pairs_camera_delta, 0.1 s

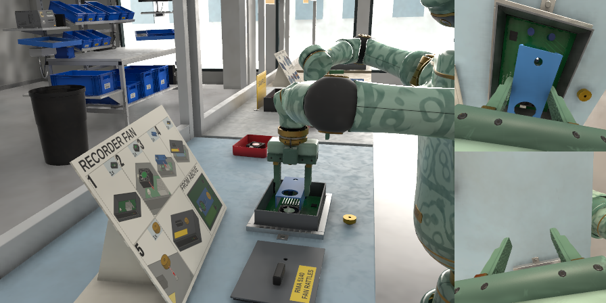R 251 -50 1281, 3 95 30, 95 6 -30, 68. L 155 89 1046, 3 95 31, 96 6 -29, 57. Camera 1350, -3 -95 -30

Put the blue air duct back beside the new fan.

R: position x=+2 y=-2 z=+7 rotation rx=+0.4 ry=+0.1 rz=-0.3 | L: position x=-1 y=+7 z=+1 rotation rx=+0.2 ry=-0.1 rz=+0.0 grip=-6
